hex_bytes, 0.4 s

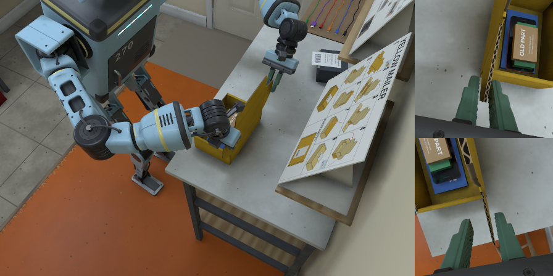R 14 939 579, 14 97 21, 84 0 -55, 28. L 183 973 828, -32 82 -48, -83 0 55, 14. Base. Camera 1951, -4 84 54, 100 4 0

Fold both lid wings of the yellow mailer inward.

8007FF804800800800D098088007F8800800800F1C800800800
